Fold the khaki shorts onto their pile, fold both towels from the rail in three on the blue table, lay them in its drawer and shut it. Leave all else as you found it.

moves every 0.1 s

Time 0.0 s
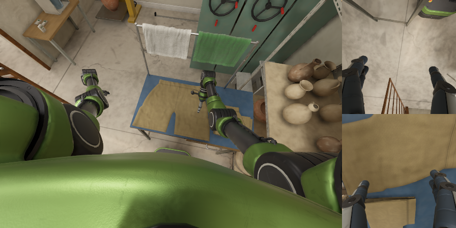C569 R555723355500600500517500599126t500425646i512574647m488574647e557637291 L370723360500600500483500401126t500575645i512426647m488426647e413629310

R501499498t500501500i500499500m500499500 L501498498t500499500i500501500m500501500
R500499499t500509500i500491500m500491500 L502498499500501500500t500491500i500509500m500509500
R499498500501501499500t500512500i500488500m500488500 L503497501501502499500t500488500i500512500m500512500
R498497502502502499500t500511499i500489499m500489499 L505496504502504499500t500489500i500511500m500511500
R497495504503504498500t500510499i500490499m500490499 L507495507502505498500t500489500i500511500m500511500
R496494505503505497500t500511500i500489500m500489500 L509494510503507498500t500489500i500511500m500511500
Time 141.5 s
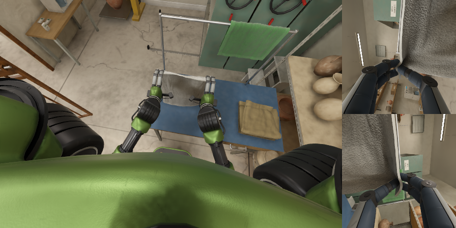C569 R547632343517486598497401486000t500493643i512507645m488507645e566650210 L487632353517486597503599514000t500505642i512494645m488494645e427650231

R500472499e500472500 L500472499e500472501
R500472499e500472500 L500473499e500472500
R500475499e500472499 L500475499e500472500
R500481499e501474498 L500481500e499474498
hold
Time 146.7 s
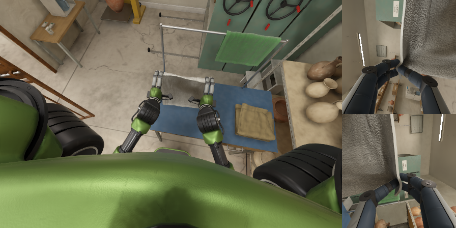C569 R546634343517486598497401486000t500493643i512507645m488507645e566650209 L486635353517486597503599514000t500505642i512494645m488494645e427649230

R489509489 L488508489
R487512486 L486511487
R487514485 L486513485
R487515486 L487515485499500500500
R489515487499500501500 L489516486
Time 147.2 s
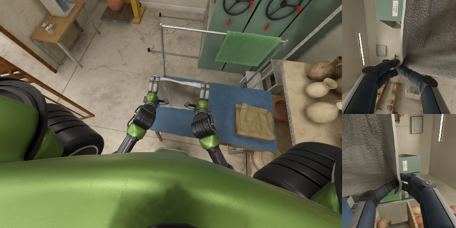C569 R541639338517486598497401486000t500493643i512507645m488507645e571649208 L481639348517486598503599514000t500505642i512494645m488494645e423645223

R491517487 L491517487
R493517488 L492517488
R494518489499500500500 L494518489499500500500
R495517490499500500500 L495517490
R497515492 L497515492
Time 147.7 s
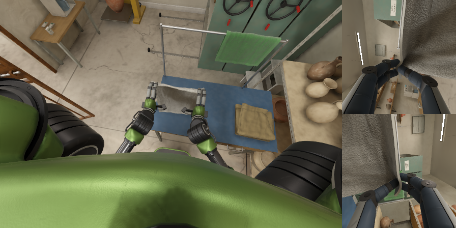C569 R538646334517487598498401488000t500493643i512507645m488507645e576647206 L478646344517487598503599513000t500505642i512494645m488494645e419642217

R498511494499500500500 L498511495499500501500
R500508499 L499508499
R500507503498500500500 L500507503498500501500
R501508507497500500500 L501508507497500500500
R502510511497500501500 L502510511497500500500
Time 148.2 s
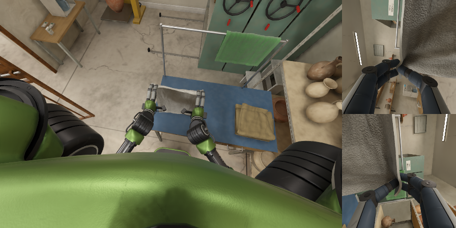C569 R538650334517490598498401490000t500493643i512507645m488507645e576647206 L478650344517490598502599510000t500505642i512494645m488494645e419642217

R503513515496500501500 L503513516496500500500
R504516519495500501500 L503516519495500501500
R504519522494500501500 L504519522494500501500
R504521525493500501500 L504521524493500501500
R504522526492500501500 L504522525492500501500
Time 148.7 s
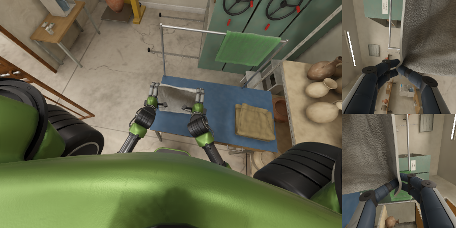C569 R540657342517497598500400497000t500493643i512507645m488507645e570650210 L479657352517496598501600503000t500505642i512494645m488494645e426646221

R504522526492500501500 L504522526492500501500m500515493
R504522525492500501500 L504522526492500502500
R504523525492500502500 L504523525492500502500
R504522525492500502500 L504523525492500502500
R504522525492500502500 L504522524491500501500
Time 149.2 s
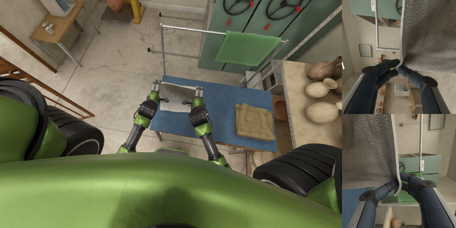C569 R541666352517507598502400507000t500493643i512507645m488506645e563652217 L481666362517507598498600493000t500505642i512494645m488494645e434650230

R504522524492500501500 L504522525492500501500
R504523524492500501500 L504522524492500501500
R504522524492500501500 L504522524492500501500
R504522524492500501500 L504522524492500501500
R504522524491500501500 L504522524491500501500
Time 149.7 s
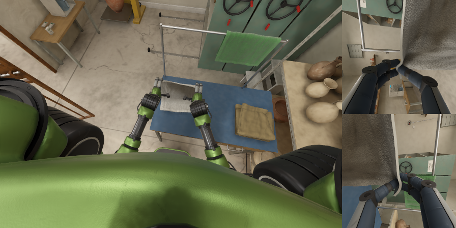C569 R543675362517518597503402518000t500493643i512507645m488506645e558654227 L483675372517518597497598482000t500505642i512494645m488494645e440653240

R504522523492499501500 L504522524492500502500
R504521522492500502500 L504521522492500502500
R504519520493500502500 L504519520493500501500
R503516517494500501500 L503517517494500501500
R503514514494500501500 L502514514495500501500
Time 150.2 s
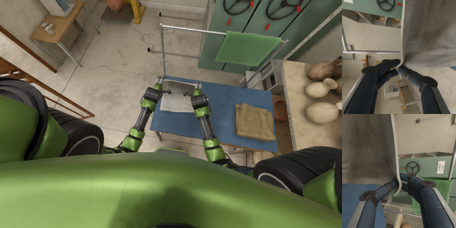C569 R544684370516528595505404527000t500492643i512507645m488506645e555655237 L484683380517528595495596473000t500505642i512494645m488494645e444655251

R502511511 L501511511496500501500
R502508507497500501500 L501507507
R501504504 L501504504498500500500
R500502501499500500500
hold
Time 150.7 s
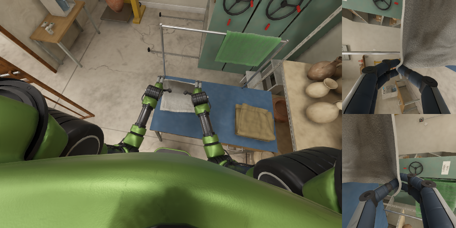C569 R545686373516531594506405531000t500492643i512507645m488506645e554655241 L485686383516531594495595469000t500505642i512494645m488494645e446655255

hold
hold
hold
hold
hold
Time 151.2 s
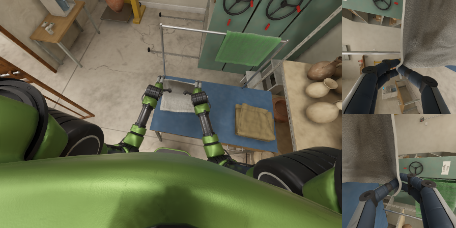C569 R545687373516531594505405531000t500492643i512507645m488506645e554655241 L485686383516531594495595469000t500505642i512494645m488494645e446655255

hold
hold
R500501497 L500502496
R500504495499499500500 L499505494499499500500
R500509491498499500500 L499509489498499501500
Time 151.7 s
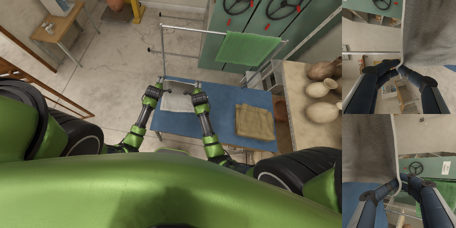C569 R545687372516532593505405531000t500492643i512507645m488506645e554655241 L485687382516531594495595469000t500505642i512494645m488494645e446655255

R500513487497499501500 L499513486497499501500
R499519482496499501500 L499518480496499501500
R499523479495498501500 L498522476495498500500
R499527475494498501500 L498527472494498501500
R499530473493498501500 L498529469494498501500
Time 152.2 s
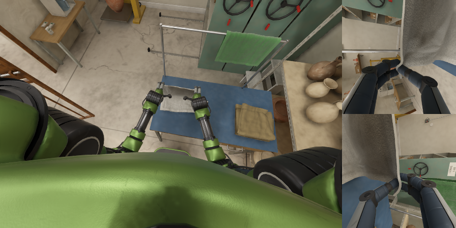C569 R544695365514537592506407537000t500492643i512507645m488506645e555655237 L484695374514537592495593463000t500505642i512494645m488494645e444655251

R499532470493498501500 L498532467493498501500
R498533470492498501500 L498532466493498501500
R498533469492498501500 L498532465492498501500
R498532470492498501500 L498531465492498501500
R499532469492498501500 L498532465492498501500
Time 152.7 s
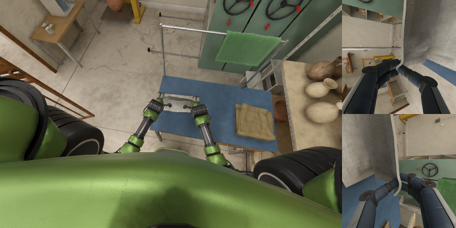C569 R544709354511547588506412546000t500492643i512507645m488506645e557655230 L483708361511546588494589454000t500505642i512494645m488494645e441654244

R499532469492498501500 L498532466492499501500
R499532469492498501500 L498532466492499501500
R498532469492498501500 L498531466492499500500
R498531469492498500500 L498531466491498500500
R498531469491499500500 L497531466491499501500
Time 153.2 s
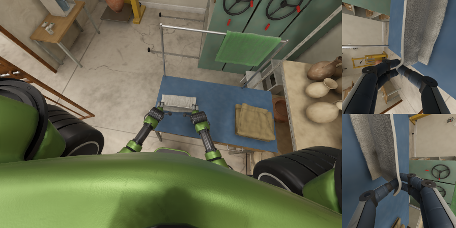C569 R543720343508555583506417555000t500492643i512507645m488506645e558654225 L482720350509555583494584446000t500505642i512494645m488493645e437653240

R498531469491499501500 L497531467491499501500
R498531470491499501500 L497531467491499501500
R498531469491499501500 L497531467491499501500
R497530470491499501500 L497531468491500501500
R497528471492500501500 L497529470491500500500
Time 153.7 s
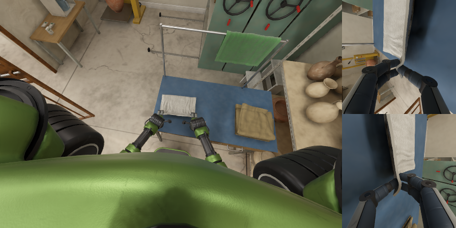C569 R542734331507566575506425565000t500492643i512507645m488506645e559654222 L481733336506565575494576435000t500505642i512494645m488493645e435652238

R498526474492500501500 L498527472492500500500
R499522477493500500500 L498523476493499500500
R499518481494499500500 L498519480494499501500
R499514485 L499514485
R499510489497500500500 L499510488497500500500
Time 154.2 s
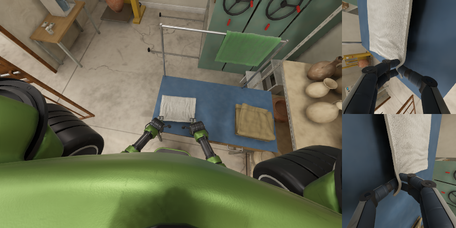C569 R541742323506571570506430571000t500492643i512507645m488506645e560653221 L480742328505571570494570429000t500505642i512494645m488493645e434652238

R499506493
L499503496
hold
R500500499
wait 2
R500500496 L500500496499500500500
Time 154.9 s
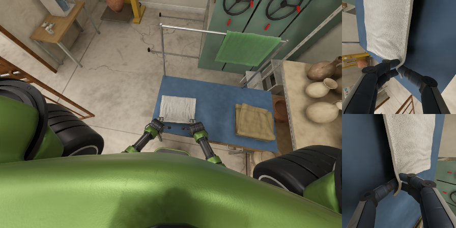C569 R541743321506572569506431572000t500492643i512507645m488506645e560653221 L480743327506572569494569428000t500505642i512494645m488493645e433652237

R500500493499500500500 L500500493
R499501489498500501500 L499501489498500501500
R499501487 L499502487498500501500
R499502487498500500500 L499502487498500500500
R499502488498500500500 L499502488498500500500
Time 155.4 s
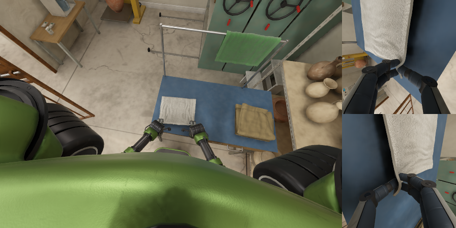C569 R541744318506574567507432573000t500492643i512507645m488506645e561653219 L480744323505574568494568427000t500505642i512494645m488493645e432652237

hold
L500500495
R500500498
hold
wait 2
R500499499499499500500i500485493 L500500499499500500500
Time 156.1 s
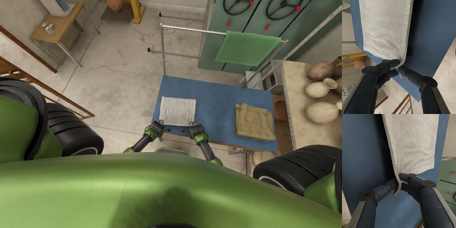C569 R541744316506575566507433574000t500492643i512507645m488506645e561653218 L480744321505574567494567426000t500505642i512494645m488493645e431651236

R500499499498500500500t500514493i500490495m500490495 L500500499498500500500t500488494i500511495m500511495
R500499499496500500500t500501499i500500499m500501499 L500499499496500500500t500501500i500500499m500500499
R500499499495500500500t500493502i500507501m500508501 L500499499495500500500t500509503i500493502m500493502
R500499498493500501500t500486503i500513502m500513502 L500499499493500501500t500517504i500487502m500487502
R499499498492500501500t500489503i500510502m500510502 L499499499491500501500t500512503i500492501m500491501
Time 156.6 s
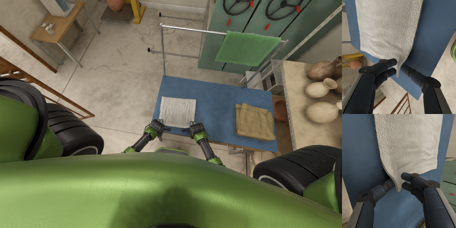C569 R541744315505578562507438578015t500483645i512515646m488515646e560653219 L480744321505578562494562422014t500516645i512485647m488485647e432652237

R499499498490500501500t500490501i500510501m500510501 L500499498490500501500t500512501i500490500m500490500
R500499499488500501500t500497500i500504500m500504500 L499499498488500501500t500503500i500497500m500497500
R500499498487500501500t500494500i500506500m500506500 L500499498488500501500t500506499i500493500m500493500
R500498499487500501500t500497500i500503500m500503500 L500498498487500501500t500503499i500496500m500496500
R500497499488500501500t500494500i500506500m500506500 L500496499488500501500t500506500i500493500m500493500
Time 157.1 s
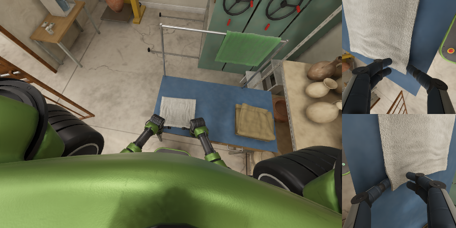C569 R540744315504587549508451587031t500475646i512524647m488523647e558654224 L480744320504587549493549413031t500525645i512477647m488476646e436653240

R500495499490500501500t500497500i500503500m500503500 L500495499489500501500t500504500i500496500m500496500
R499493499492500501500t500494500i500506500m500506500 L500493501492501500500t500506500i500494500m500494500
R500491499493501500500t500497500i500503500m500503500 L500491501493501500500t500504500m500496500
R500489501494501500500t500494500i500507500m500507500 L500489502494501500500t500506500i500494500m500494500
R500488502494501500500t500497500i500503500m500503500 L500488503495500501500t500504500m500496500
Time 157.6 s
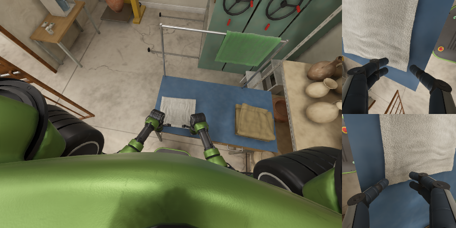C569 R540741315504592539509461592046t500468646i512531647m488531647e557655229 L480741320504592539492539408047t500533645i512469647m488469647e439654243

R500487505495500500500t500494500i500507500m500507500 L501487507495500501500t500506500i500494500m500494500
R501487510496500500500t500497500i500503500m500503500 L501487511496500501500t500504500i500496500m500496500
R501486516496500500500t500493500i500507500m500507500 L501486517496501500500t500506500i500494500m500494500
R501487520496501501500t500497500i500503500m500503500 L501487521496501500500t500504500i500496500m500496500
R501488523496501501500t500494500i500507500m500507500 L501489523496501500500t500505500i500494500m500494500
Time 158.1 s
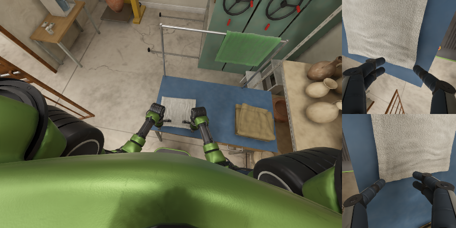C569 R541736320503594533509466594059t500461646i512537647m488537647e556655235 L480736325504594533491534406060t500540645i512462647m488462647e442654248

R502491524496501500500t500497500i500504500m500504500 L502491525496500501500i500496500m500496500
R502494524496500500500t500493500i500507500m500507500 L502494525496500501500t500506500i500494500m500494500
R502497524496500500500t500496500i500503500m500504500 L502496525496500501500t500504500i500496500m500496500
R502499524496500500500t500495500i500505500m500505500 L502499524496500500500t500504500i500496500m500496500
R502500524496500500500 L502500524496500500500i500497500
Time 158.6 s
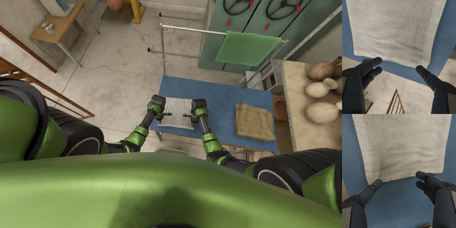C569 R541735329503596528510472595073t500454646i512544647m488545647e554654246 L481735335503596528490528405073t500546645i512456647m488455647e447655258

R502500523497500500500 L502500523497500500500m500498500
R502500521497500500500 L501500521497500501500t500501500
R502501518 L501501518
R501501515498500500500 L501501515498500500500
R501501511 L501501511
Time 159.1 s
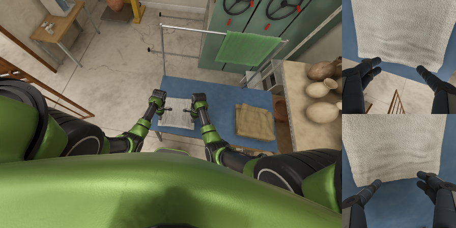C569 R542735336503597525510475596076t500453646i512546647m488546647e553653256 L481735342502597525490525404075t500547645i512454647m488454647e451654267

R501500508 L501501508499500500500
R501500504
hold
hold
L500499499
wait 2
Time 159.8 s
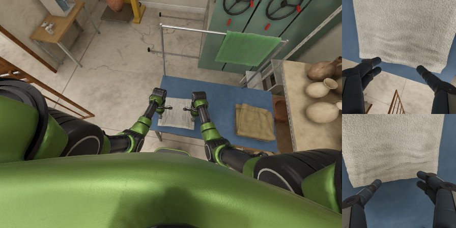C569 R543735338503597524510476597076t500453646i512546647m488546647e552652260 L482735344502597524490524403075t500547645i512454647m488454647e452654270

R500501500499500501500 L500501501499500500500
R500502502498500501500 L500502502498500500500
R501505504496500501500 L500505505496500500500
R501508506494500500500 L500507508495500500500
R502510507493501500500 L500510509494500501500
